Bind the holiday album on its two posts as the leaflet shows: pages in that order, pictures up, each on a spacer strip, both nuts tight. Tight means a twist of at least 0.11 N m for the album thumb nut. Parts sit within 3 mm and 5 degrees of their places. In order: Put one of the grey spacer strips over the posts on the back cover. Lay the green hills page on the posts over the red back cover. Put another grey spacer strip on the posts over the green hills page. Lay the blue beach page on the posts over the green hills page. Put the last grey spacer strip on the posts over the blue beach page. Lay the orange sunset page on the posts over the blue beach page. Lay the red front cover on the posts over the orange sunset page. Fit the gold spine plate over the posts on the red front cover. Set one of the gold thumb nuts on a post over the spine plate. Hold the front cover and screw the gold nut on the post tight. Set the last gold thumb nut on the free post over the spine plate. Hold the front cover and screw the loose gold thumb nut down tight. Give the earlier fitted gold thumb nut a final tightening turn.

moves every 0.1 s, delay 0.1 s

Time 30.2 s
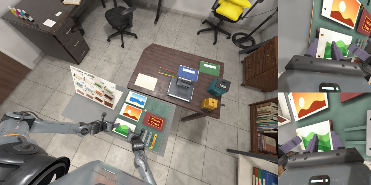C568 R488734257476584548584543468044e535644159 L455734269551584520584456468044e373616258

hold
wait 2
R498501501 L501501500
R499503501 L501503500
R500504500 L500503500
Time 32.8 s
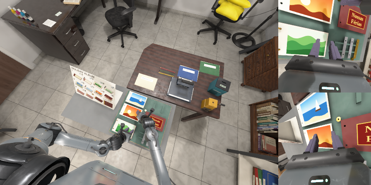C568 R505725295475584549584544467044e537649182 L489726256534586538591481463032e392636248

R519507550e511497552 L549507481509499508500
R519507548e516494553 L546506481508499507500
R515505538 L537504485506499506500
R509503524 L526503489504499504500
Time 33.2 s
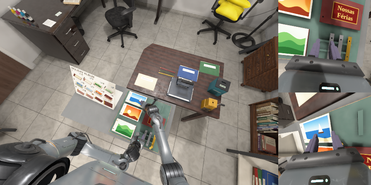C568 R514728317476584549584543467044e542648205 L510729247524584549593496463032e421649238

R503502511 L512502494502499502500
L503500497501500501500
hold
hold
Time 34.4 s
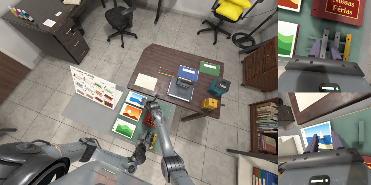C568 R515729321476584549584543467044e543646213 L515737245520583552593500464032e434650231

hold
L500500500500500500468
hold
hold
hold
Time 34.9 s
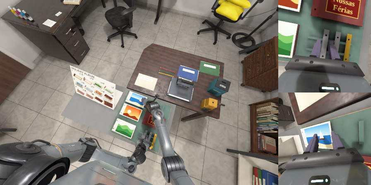C568 R515729321476584549584543467044e543646213 L515738245520583552593500464020e434650231

hold
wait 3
L500492500
L499485501
L490482504
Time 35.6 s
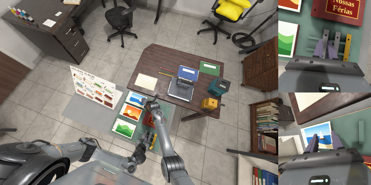C568 R515729321476584549584543467044e543646213 L515736245520583552593500464017e434650231

L479481508500500500500
L465487513
L455493516
L451496518e456488521
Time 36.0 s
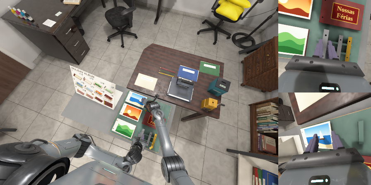C568 R515729321476584549584543467044e543646213 L506729249520583552593500464017e424649237

L451498518e456485521
L452500518
L453502517
L453504517
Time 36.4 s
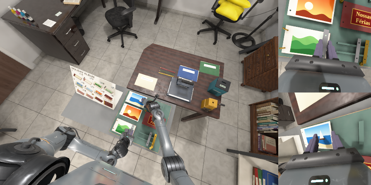C568 R515729321476584549584544467044e543646213 L484728256520583552593500464017e404643245

L455504516
L464503513
L476502509
L487502505
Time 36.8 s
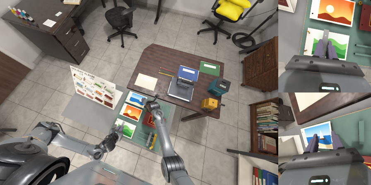C568 R515729321475584549584544467044e543646213 L465729263520583552593500464017e389634250

L495501502
hold
hold
hold
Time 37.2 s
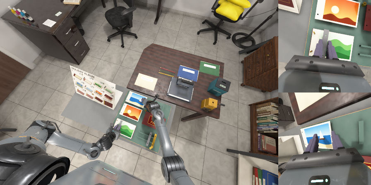C568 R515729321476584549584543467044e543646213 L461729264520583552593500464017e387632250

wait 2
L496500503
L491501506
L485501509
L482502511
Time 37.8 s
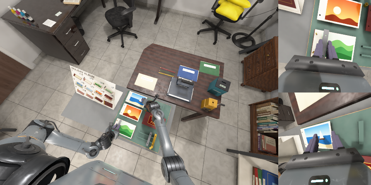C568 R515729321476584549584543467044e543646213 L459730266520583552593500464017e385631251

L483502510
L487502508
L493502504
L498503501
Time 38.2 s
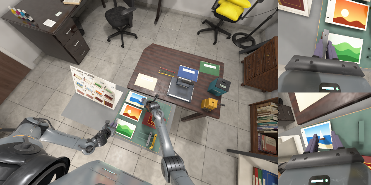C568 R515729321475584549584544467044e543646213 L452731270520583552593500464017e381626253

L500504500
L500505500
L500504500
L500503500
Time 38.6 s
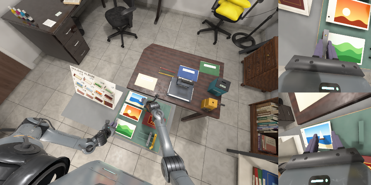C568 R515729321476584549584543467044e543646213 L452732270520583552593500464017e381627253

hold
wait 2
L500501499
L500502499
L500502500
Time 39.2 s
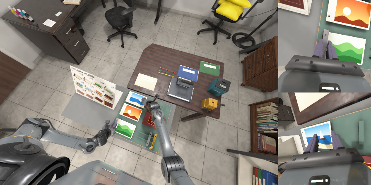C568 R515729321476584549584543467044e543646213 L452733270520583552593500464017e382627253

L501502500
hold
L500501500
hold
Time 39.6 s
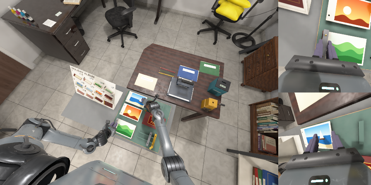C568 R515729321476584549584543467044e543646213 L452734269520583552593500464017e382628253

hold
L500501500
hold
L500501500
L500502500
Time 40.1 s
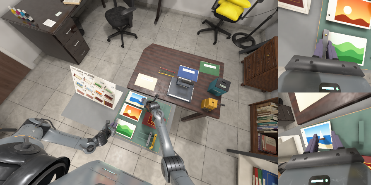C568 R515729321476584549584543467044e543646213 L452734270520583552593500464017e382628252

hold
hold
hold
L500503500
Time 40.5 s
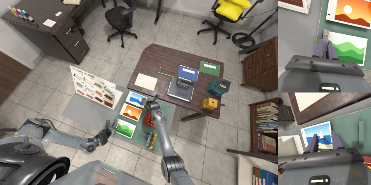C568 R515729321476584549584543467044e543646213 L452735270520583552593500464017e383628252

L500505500
L500505500
L500505500500500500513
hold
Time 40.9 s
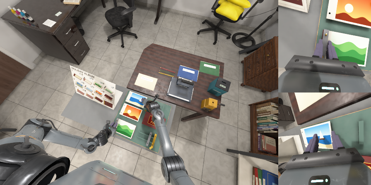C568 R515729321476584549584543467044e543646213 L452737270520583552593500464017e383629252

hold
hold
hold
hold
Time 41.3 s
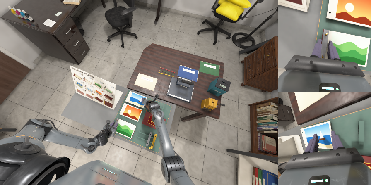C568 R515729321476584549584543467044e543646213 L452737270520583552593500464029e384629252

hold
hold
L500492500
R500501500 L501484502500500500540e494493507
L505481511500500499540
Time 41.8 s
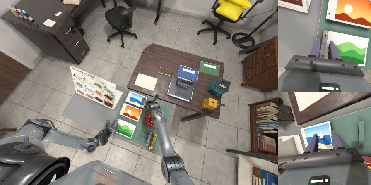C568 R515729321476584549584543467044e543646213 L452735269520583552593500464030e383628252

L511481522499500499540
L518486534499500498540
L522492543499500498540
L525495546499500498534
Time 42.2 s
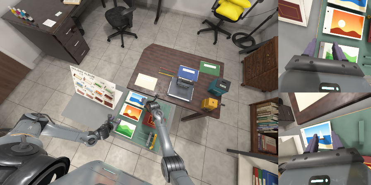C568 R515729321476584549584544467044e543646213 L458728281522583551593498464061e381624258

L525495547498500498500
L524497547498500497500
L524499547499500497500
L524502546499501498500
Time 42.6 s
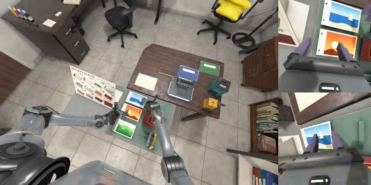C568 R515729321476584549584543467044e543646213 L468727303525583550593494465088e385624266

L525504546498501498500
L525505547498500498500
L523505545499500498500
L519503536499500498500
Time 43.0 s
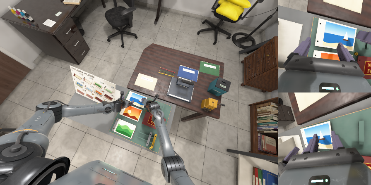C568 R515729321476584549584543467044e543646213 L479728324527583548593490464088e395627273

L513502525499500498500
L506502512
hold
hold
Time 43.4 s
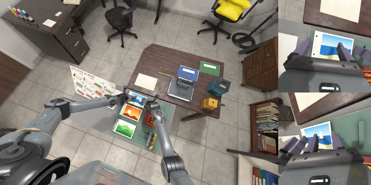C568 R515729321476584549584543467044e543646213 L484729333529583547592488464088e403628277

hold
R500503501 L500503500
R500507501 L500507499
R499511501500499500500 L500511498
